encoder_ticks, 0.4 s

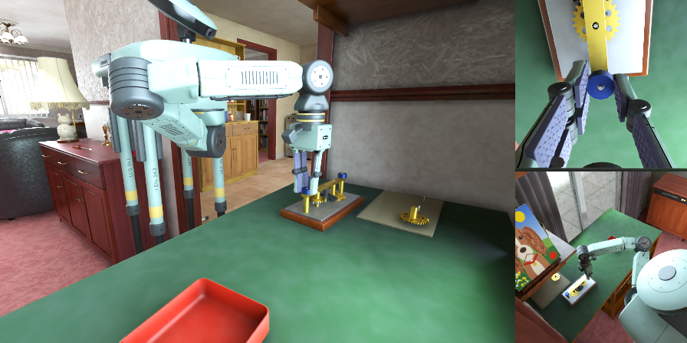R joints 63 112 -75 119 -63 92 154, 616 18 895, 0 0 -100, 100 -8 0, 24. Torso joints 551. Base. Camera 931 -485 1083, -67 70 -25, 72 69 -1
2760,3323,1198,3403,1326,3092,3806,24,551,0,0,2048

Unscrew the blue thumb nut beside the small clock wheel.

2751,3293,1213,3403,1308,3121,3624,14,551,0,0,2048
